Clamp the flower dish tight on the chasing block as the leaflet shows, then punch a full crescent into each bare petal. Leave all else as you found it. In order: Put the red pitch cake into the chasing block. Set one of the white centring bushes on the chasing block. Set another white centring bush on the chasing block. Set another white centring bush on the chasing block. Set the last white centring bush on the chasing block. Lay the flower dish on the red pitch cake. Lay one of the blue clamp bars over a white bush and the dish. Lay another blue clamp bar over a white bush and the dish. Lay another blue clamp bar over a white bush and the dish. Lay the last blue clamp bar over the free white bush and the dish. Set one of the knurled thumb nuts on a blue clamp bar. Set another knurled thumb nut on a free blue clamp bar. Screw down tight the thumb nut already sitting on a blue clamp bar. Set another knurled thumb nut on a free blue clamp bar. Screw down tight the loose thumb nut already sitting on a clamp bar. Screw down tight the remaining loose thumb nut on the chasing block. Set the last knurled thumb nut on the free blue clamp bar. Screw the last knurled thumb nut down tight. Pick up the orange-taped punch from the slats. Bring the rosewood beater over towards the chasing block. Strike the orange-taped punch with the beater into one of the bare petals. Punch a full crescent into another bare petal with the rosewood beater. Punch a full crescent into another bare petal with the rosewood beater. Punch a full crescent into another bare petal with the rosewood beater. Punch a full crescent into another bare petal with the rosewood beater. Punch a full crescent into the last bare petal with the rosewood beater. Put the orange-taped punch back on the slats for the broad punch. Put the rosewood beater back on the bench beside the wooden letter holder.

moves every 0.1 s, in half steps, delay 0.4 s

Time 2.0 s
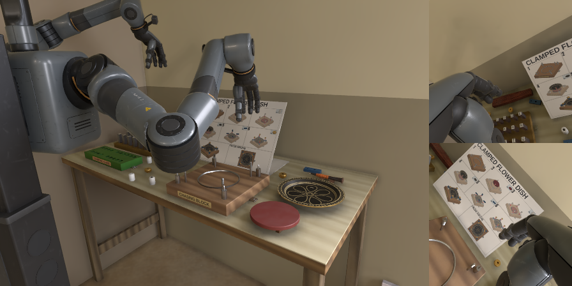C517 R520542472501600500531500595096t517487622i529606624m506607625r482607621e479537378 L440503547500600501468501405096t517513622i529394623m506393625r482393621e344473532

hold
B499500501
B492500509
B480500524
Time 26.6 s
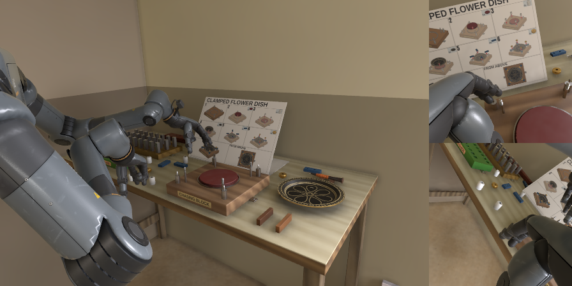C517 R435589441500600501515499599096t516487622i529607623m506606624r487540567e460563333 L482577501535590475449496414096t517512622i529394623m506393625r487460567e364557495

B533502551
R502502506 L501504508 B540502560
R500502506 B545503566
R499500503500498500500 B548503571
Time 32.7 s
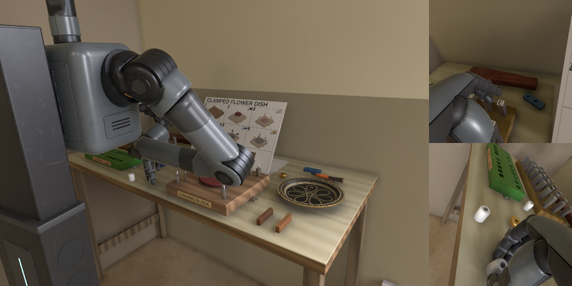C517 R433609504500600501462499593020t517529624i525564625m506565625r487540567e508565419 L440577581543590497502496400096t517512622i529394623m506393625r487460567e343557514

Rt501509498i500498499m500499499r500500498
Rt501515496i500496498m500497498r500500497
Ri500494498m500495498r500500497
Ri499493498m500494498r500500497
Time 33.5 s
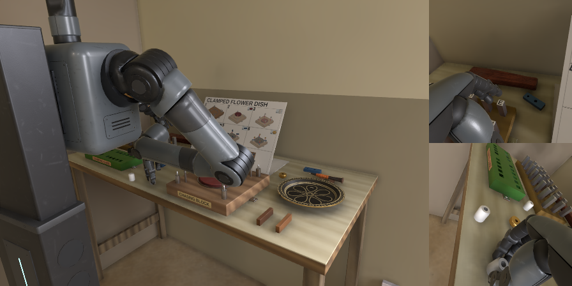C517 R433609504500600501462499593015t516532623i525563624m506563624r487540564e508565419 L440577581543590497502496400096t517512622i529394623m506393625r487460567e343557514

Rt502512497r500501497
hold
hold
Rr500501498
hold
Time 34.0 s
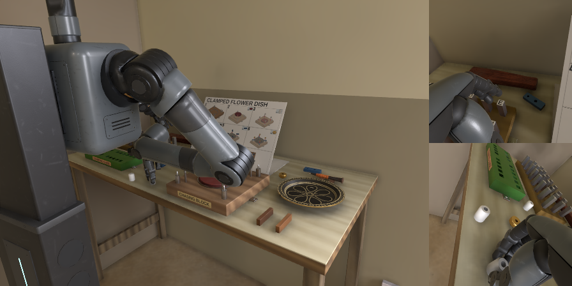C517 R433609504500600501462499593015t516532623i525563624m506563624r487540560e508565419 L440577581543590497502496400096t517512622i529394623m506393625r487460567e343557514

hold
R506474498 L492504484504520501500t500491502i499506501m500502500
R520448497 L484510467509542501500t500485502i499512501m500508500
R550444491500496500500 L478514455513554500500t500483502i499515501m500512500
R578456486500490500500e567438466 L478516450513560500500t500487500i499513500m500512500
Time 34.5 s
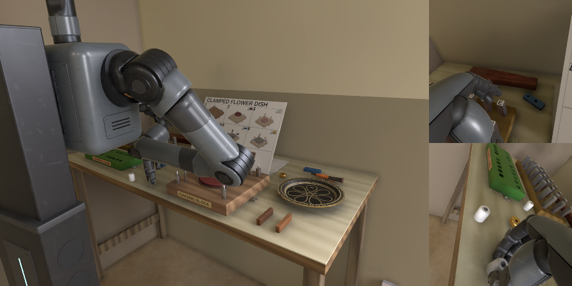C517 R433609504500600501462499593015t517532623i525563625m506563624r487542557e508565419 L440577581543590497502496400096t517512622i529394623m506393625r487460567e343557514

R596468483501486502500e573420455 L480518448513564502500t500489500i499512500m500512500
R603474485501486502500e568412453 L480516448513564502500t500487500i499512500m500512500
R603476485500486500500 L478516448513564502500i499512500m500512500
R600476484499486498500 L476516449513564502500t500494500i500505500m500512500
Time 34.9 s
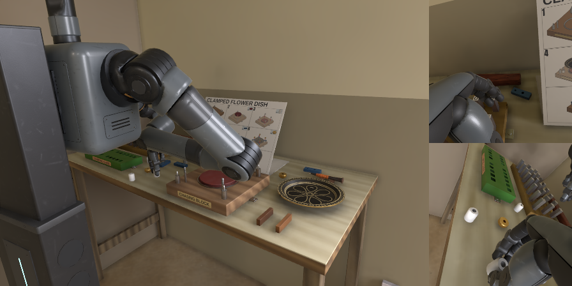C517 R441599503500600501460499592015t517532623i525563625m506563624r486542556e512561418 L437580573540591491471503404075t517497624i528408625m506403625r487460567e334554511

R600478484500488500500 L476518449513564500500t500497500i500504500m500505500
R600480484500488500500 L476518449513564500500t500498500m500505500
R602480483498486501500 L478516448513566502500t500498500i500503500
R604480483498488501500 L479516446513566502500t501486497i499508499m500508498r500500498
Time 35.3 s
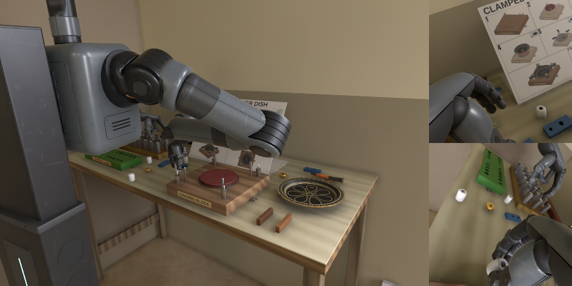C517 R462594500500600501450499587015t517532623i525563625m506563624r486542556e527543408 L432583562532593484430511429047t517484624i526423625m506417625r487460567e321545509

R603480485500488500500 L477516447513564502500t500497500i500502500m500502500r500500501
R602478483499488498500 L477516447513566502500t500502500i500498500r500500501
R598478483497488499500 L479516446513566502500r500500501
R600478484498486501500 L479516446513564502500
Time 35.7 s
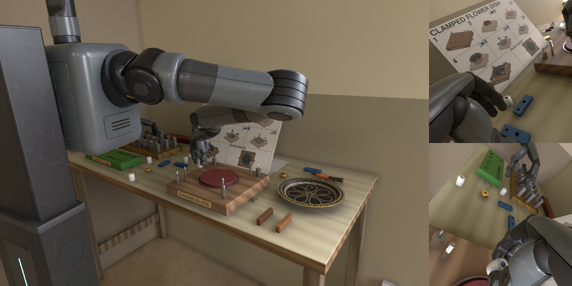C517 R484590496500600501442499581015t517532623i525563625m506563624r486542556e534520399 L427587550522596481406516471040t517481624i526426625m506424625r487460567e315533511

R598480485498486501500 L477516447512564504500
R594480484500488500500 L478516444512566504500
R579482485500490500500 L478516444513566502500
R559486488498492501500 L476516445513564502500
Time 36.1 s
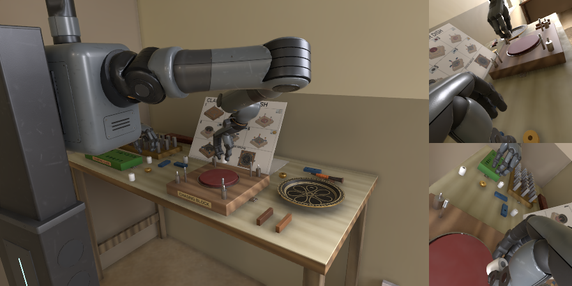C517 R506585493500600501435500576015t517532623i525563625m506563624r486542556e534505394 L422591539513598484403516519038t517480623i526425625m506425625r487460567e316532512

R530494494498494501500 L475518445514564504500
R508498499 L478516448514562504500
L482514455511554502500
L486510465509542501500
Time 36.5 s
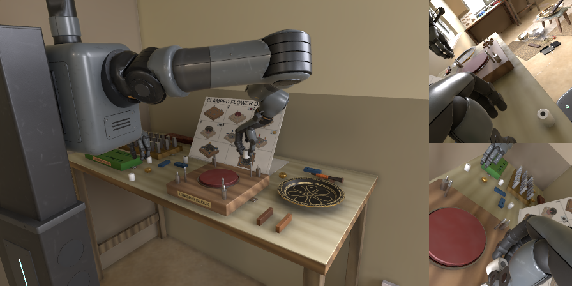C517 R525581490500600501429499570015t517532623i525563625m506563624r486542556e533501393 L416595527504599490423510563039t517481623i526425625m506425625r487460567e318534514

L490506478504524501500
hold
hold
hold
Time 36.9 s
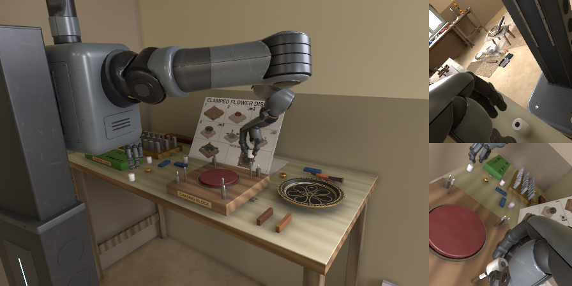C517 R527580490500600501427499569015t517532623i525563625m506563624r486542556e533502393 L412598517500600500457501590039t517481623i526425625m506425625r487460567e321535516

R500502500 L500502500t500498500m500501500
R500506500 L500506500t500494500i500502500m500503500r500500499
R500510500502500499500 L500510500t500498500m500502500r500500499
R500510500 L500512500t500497500
R499510498 L500512500t500501500i500501500r500500501
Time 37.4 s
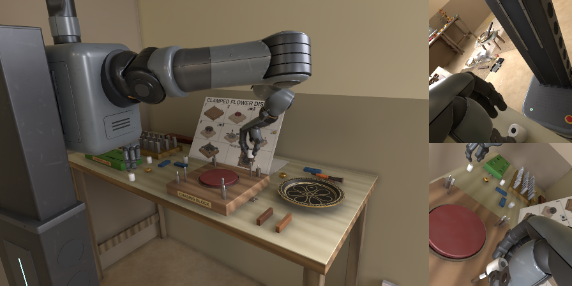C517 R527580490500600501427499569015t517532623i525563625m506563624r486542556e533502393 L411599516500600501463499593039t517481623i526425625m506425625r487460567e322536516

R500510500502500499500 L498512501i500501500r500500501
R500508500 L498512501
R500508500 L500512500t500501500
R500508500 L500510500
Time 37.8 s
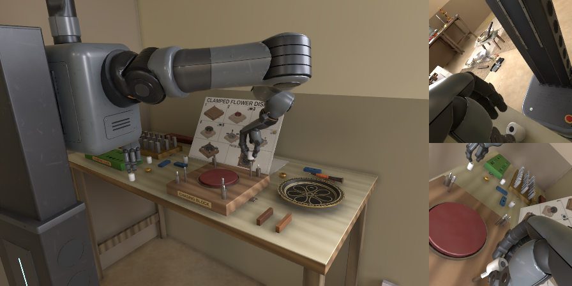C517 R527582490500600501427499569015t517532623i525563625m506563624r486542556e533503393 L411601516500600501463500593033t517477623i526427625m506428625r487460566e322537516

R500508500 L500510500
R500506500 L500512500
R500506500 L500512500
R499506498 L500512500e503498503
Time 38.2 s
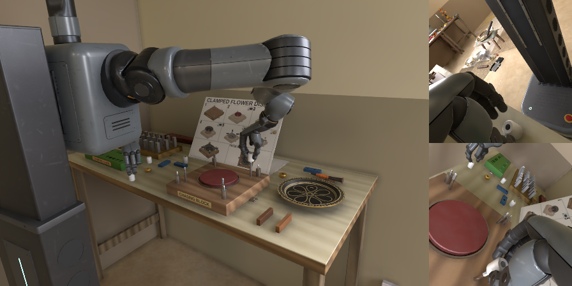C517 R527584490500600502427499569015t517532623i525563625m506563624r486542556e533504393 L411604516500600501463500593034t517478623i526428624m506428625r487460567e322538515

R499508498 L500512500
R500510500 L500510500
R500510500 L499510498
R500508500 L499510498
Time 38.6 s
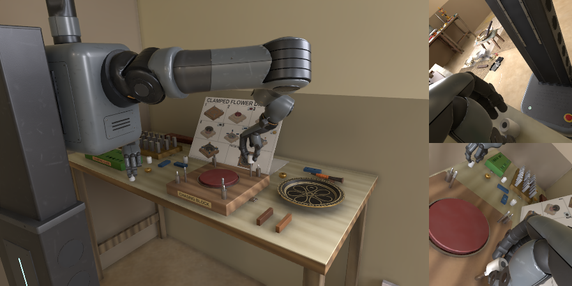C517 R527586490500600502427499569015t517532623i525563625m506563624r486542556e534505394 L411606516500600500463500593034t517479623i526428624m506428625r487460567e323539515

R498506501 L500508500
hold
hold
hold
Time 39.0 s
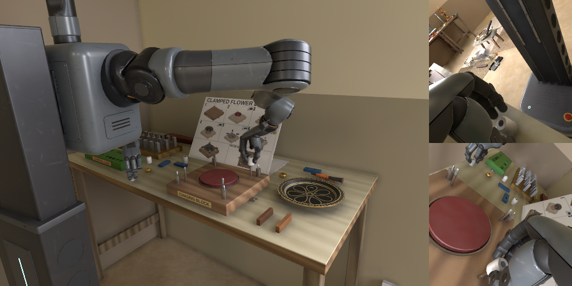C517 R527588490500600502427499569015t517532623i525563625m506563624r486542556e534506394 L411608516500600501463500593034t517479623i526428624m506428625r487460567e323539515

R500514500503500501500t500512496r500501500 L497500499t500497500i500503500m500504500
R500528500 L497500499500502500500t500491500i499509500m500510500
R500536500 Lt500489500i499511500m500512500
R500534500 Lt500499500i500501500m500501500
R500534500 Lt500494499i500502500m500503499r500500498
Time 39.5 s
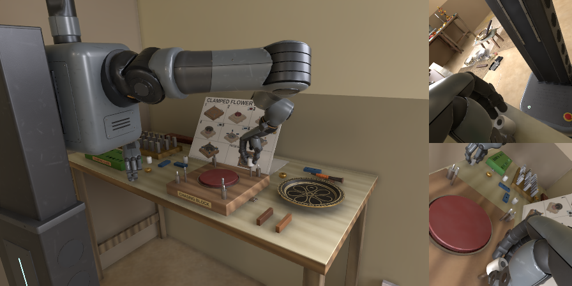C517 R527588490500600502427499569015t517532623i525563625m506563624r486542556e534506394 L411609516500600501463500593034t517479623i526428624m506428625r487460567e323539515

R500530500t501509498i500495499m500495498 Lt501490497i500504499m500504498r500500497
R500518500t500503499i500498499m500498499 Lt501486496i499507498m500507497r500500497
Rt500499500i500501500m500501500 Lt501489497r500500497
Rt500499500 Li500506498m500507498r500500497
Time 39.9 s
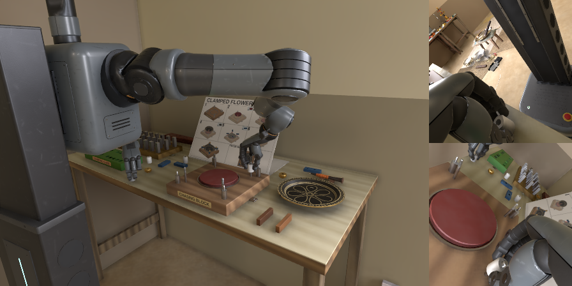C517 R527595490499600503427497569015t516531623i525563624m506563625r486543556e534510395 L411609516500600501464500593018t517471624i525436625m506437625r487460567e323539515

Rt500499500i500502500m500502500 Lm500506498r500500497
Rt500498500i500503500m500503500 Lt501489497r500500497
Rt500494500i501506500m500506500r500499502 Lr500500497
Rt501493500i501507500m500507500r500499505
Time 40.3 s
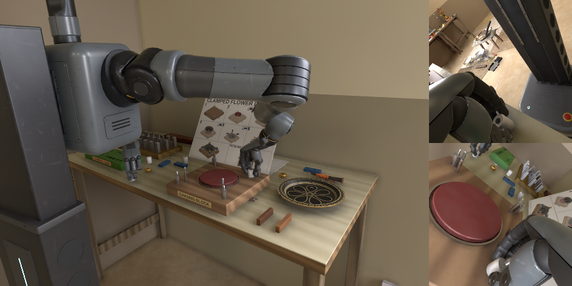C517 R527599490499600503427497569017t516530623i525563624m506563625r486543556e534513396 L411609516500600501463500593015t517468623i525436624m506437624r487460564e323539515

Rt501494500r500499505 Lr500499498
Rr500499505
Rr500499505
Rr500499504 Lr500499499
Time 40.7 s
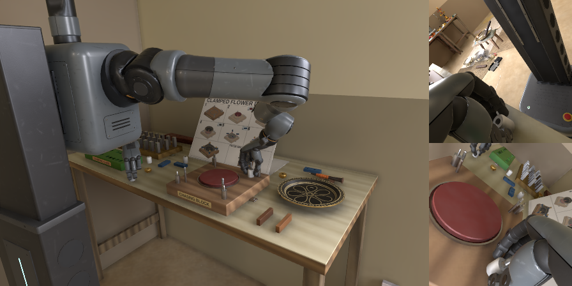C517 R527599490500600503427497569023t516527623i525567625m506567625r486543557e534513396 L411609516500600501463500593015t517469623i525437624m506437624r487460560e323539515

Rr500499503
hold
hold
R500468500r500500501e501474496 L499488522500482500500
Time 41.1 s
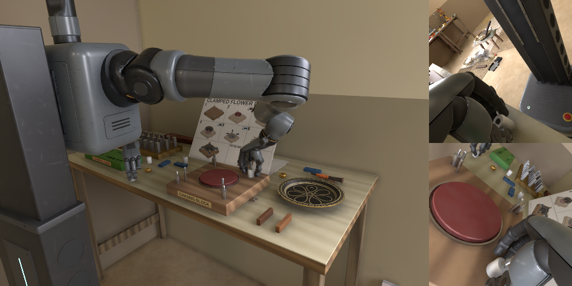C517 R527599490500600503427497569034t517522623i526572625m506572625r487541563e534513396 L411609516500600501463500593015t517469623i525437624m506437624r487459558e323539515

R498436501e501456491 L497476546500462500500
R489414510 L493468560500448500500
R473412526500502500500t500497500i500503500m500503500 L492464567500442500500
R453436548498510501500 L492464568500440500500
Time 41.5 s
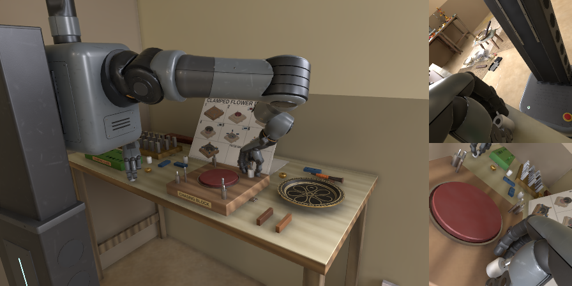C517 R527599490499600503427497569034t517522623i526572625m506572625r487540566e534513396 L411609516500600500462500593015t517469623i525437624m506437624r487458557e323539515

R436468567499520503500i500502500m500502500 L495464570500440500500
R426492579499522503500 L495462572500440500500
R425502581500522500500 L495462570502442499500
R422508580500520500500 L495464570502440499500
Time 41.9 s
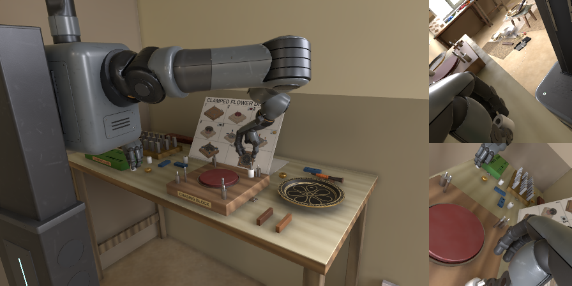C517 R524581493500600503428498570037t517520623i526574625m506574625r487540567e534504394 L410602529500600500430500571015t517469623i525437624m506437624r487458557e318534513

R421510578500520500500 L495464570500440500500
R424510580500520500500e497550575 L495462570500440500500
R424512580500520500500 L495462570502440499500
R424512580500520500500 L495464570502440499500
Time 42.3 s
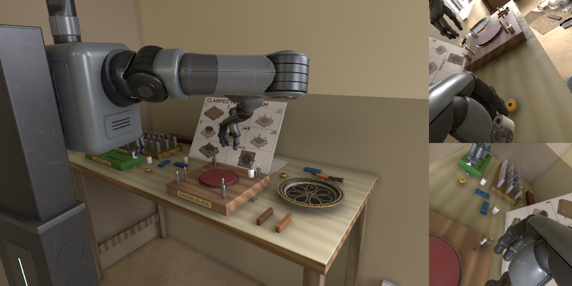C517 R508579510500600502441498580040t517519623i526575625m506575625r487540567e536511403 L408594545500600501406500533015t517469623i525437624m506437624r487458557e312527511

R424512580502520499500 L494464568500442500500
R422512580502520499500 L495468559500450500500
R422512580500520500500 L497476546502460499500
R426516579500524500500 L498488524502478499500
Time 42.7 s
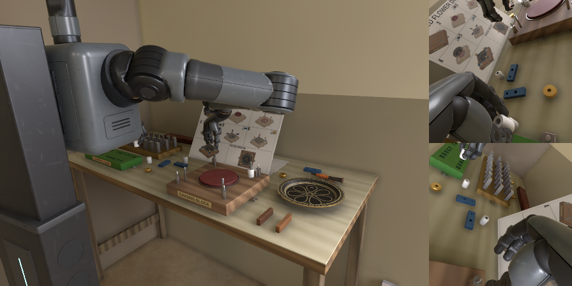C517 R491581527500600501453499588040t517519623i526575625m506575625r487540567e535522420 L407586560500600501401500488015t517469623i525437624m506437624r487458557e310521510

R428520578500526500500
R431536571500518500500
R439550562500510500500e438526564 L499500498500500500500
R464560536e458522536
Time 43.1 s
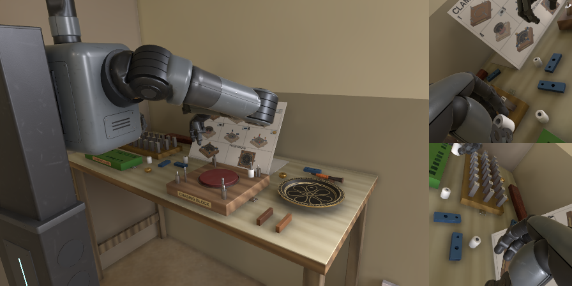C517 R475583544499600501467499594040t517519623i526575625m506575625r487540567e527533439 L406579571500600501410500456015t517469623i525437624m506437624r487458557e310520511

R489558512
R502540499
R503516497
hold
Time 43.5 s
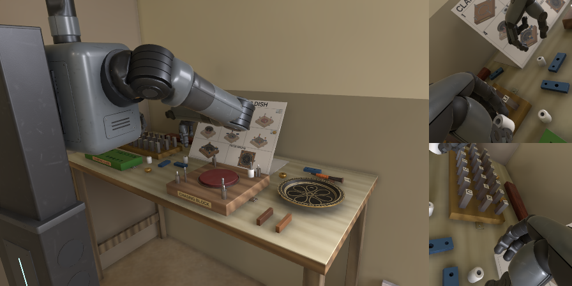C517 R461591559499600500478500598040t517519623i526575625m506575625r487540567e514540455 L406579571500600501411501455015t517469623i525437624m506437624r487458557e310520511

hold
R498518501t500503500i500498500m500497500
R499534498499502498500t500504500m500498500r500500499
R499538498t500502500m500498500r500500499
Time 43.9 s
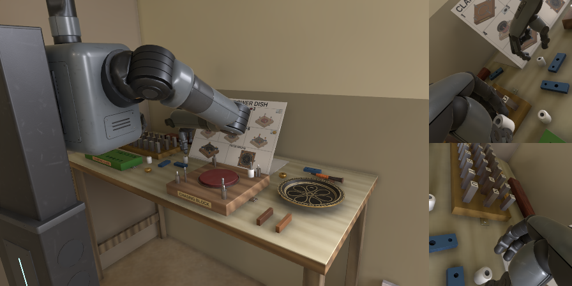C517 R460598559499600500479499598040t517519623i526575625m506575625r487540567e511543456 L406579571500600501411500455015t517469623i525437624m506437624r487458557e310520511

R499532498t500503500i500499500m500498500
R500528500t500499500m500499500r500500501
R500526500t500499500r500500501
R500518500t500499500
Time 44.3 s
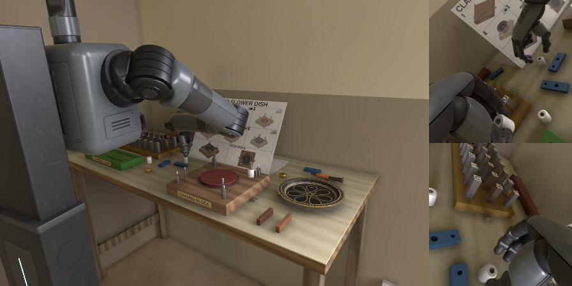C517 R460603559500600500479500598035t517522623i526573625m506573625r487540566e509545456 L406579571500600501411500455015t517469623i525437624m506437624r487458557e310520511

R499506498
R499500498502500499500
R502498499t500502500i500498500m500497500
Rt500508500i499492500m500491500
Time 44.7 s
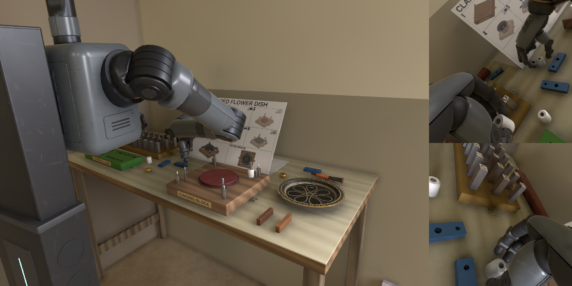C517 R460609559500600500479500598034t517521623i526573624m506572625r487540567e507547456 L406579571500600501411500455015t517469623i525437624m506437624r487458557e310520511

Rt500511500i499489500m500488500
Rt500510500i499490500m500495500
Rt500503500i500495500m500495500
Ri500499499m500498499
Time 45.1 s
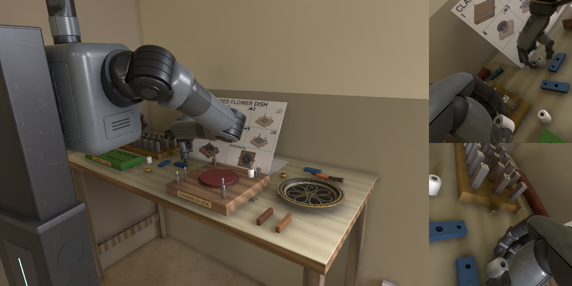C517 R460609559500600501479499598032t517522623i526571625m506570625r487540567e507548456 L406579571500600501411500455015t517469623i525437624m506437624r487458557e310520511

Rt501506498i500497499m500495498r500500498
Rt502511496i500496498m500495497r500500497
hold
Rt501511497i499494498m500494498r500500497
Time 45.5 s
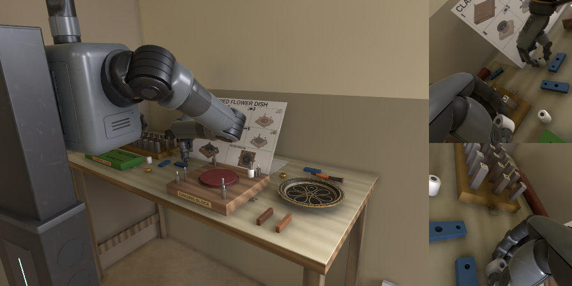C517 R460609559500600501479499598017t516529624i525563625m506562625r487540567e507548456 L406579571500600501411500455015t517469623i525437624m506437624r487458557e310520511

Rr500500497
Rr500500497
Rt501512497r500500497
R500494500m500494498r500500497 L503498497
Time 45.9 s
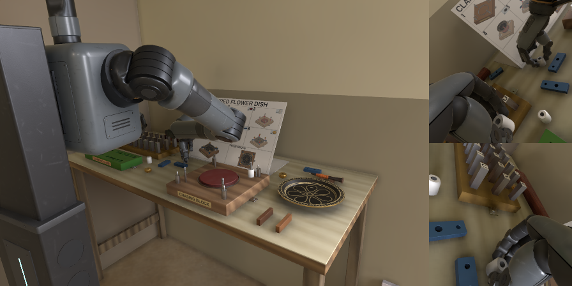C517 R460609559500600501479499598015t517530623i525563624m506561624r487540564e507548456 L406579571500600501411500455015t517469623i525437624m506437624r487458557e310520511

R500468500i499494499 L519500474500510500500
R505440496r500501497 L535500450500520500500
R528430477 L551500429500528500500
R552434456e558464459 L560500418500534500500
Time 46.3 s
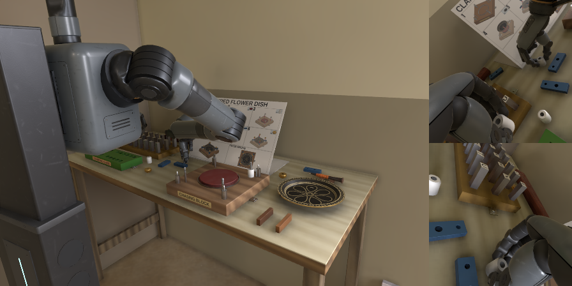C517 R460609559500600501479499598015t517530623i525563624m506561625r487540560e507548456 L406579571500600501411500455015t517469623i525437624m506437624r487458557e310520511

R573448443498502501500i499493498m500493497r500501499e564464440 L564498410500536500500
R583464435498504501500e560470428 L564498410500536500500
R586478432e554472419 L563500412498536501500
R586480432500502500500e549466417 L563500412498536501500
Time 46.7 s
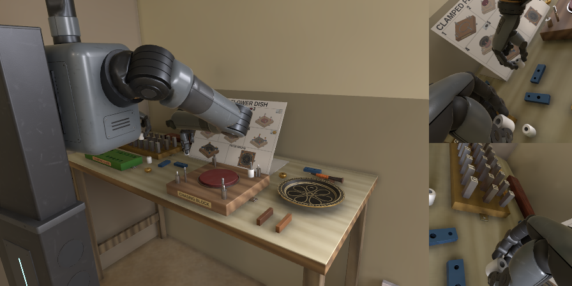C517 R464597556500600501479499598015t517530623i525563625m506561625r487541557e512544454 L414580560500600501405500470015t517469623i525437624m506437624r487458557e311522512

R586484432498504501500e542460415 L563500412499536498500
R586484432 L563500412499536498500
R586482432500502500500 L563500412500536500500
R584482432500504500500 L563500412500534500500
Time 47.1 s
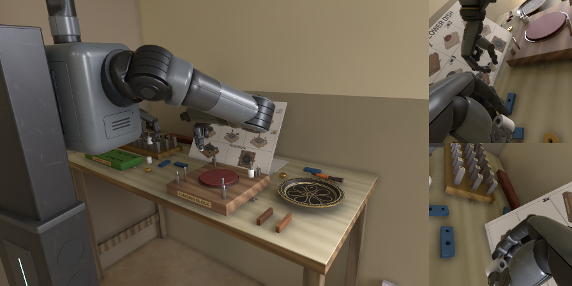C517 R482589542500600501481499598015t517530623i525563625m506561625r486542556e525538439 L428580540500600501400500497015t517469623i525437624m506437624r487458557e317528515

R586482432 L564498412500536500500
R584482432498502501500 L563498412498536501500
R585482434498502501500 L563500412497534499500
R583482435498504501500 L563500412499534498500
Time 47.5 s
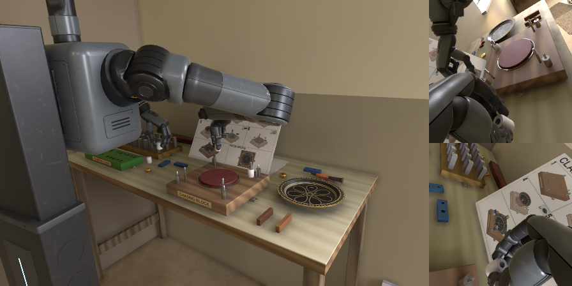C517 R500585527500600501483499599015t517530623i525563625m506561625r486542556e533528420 L442580521500600501403500524015t517469623i525437624m506437624r487458557e328536521

R569484444 L563500412499536498500
R551488459500502500500 L559500416500534500500
R530494477 L550500430500528500500
L537500449499522498500
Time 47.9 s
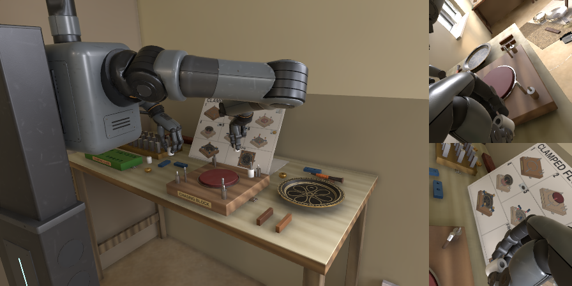C517 R519582513500600501485499599015t517530623i525563625m506561625r486542556e535515404 L456580502500600500412500548015t517469623i525437624m506437624r487458557e345543526

L520500472
hold
L498500501500500500500
hold
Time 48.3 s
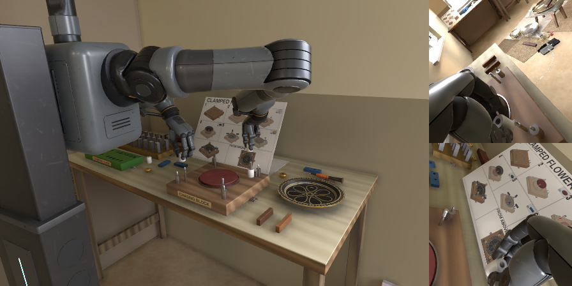C517 R528580505500600501487499599015t517530623i525562625m506561625r486542556e534505396 L468580486500600501426499568015t517469623i525437624m506437624r487458557e365546527

hold
L500504500
L498508501499500498500
L496510501
